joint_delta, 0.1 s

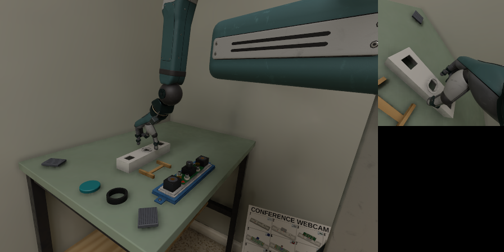R joints -14 66 111 -35 -18, 543 126 862, 9 -17 -98, 88 47 0, 48, tips 15 3 124, 15 90 128, 6 44 74. Torso joints 832. Base. Camera -107 387 1133, 79 -55 -26, -55 -83 8

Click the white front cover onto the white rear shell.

R500502498500500501i500505498m500500500 B500500500
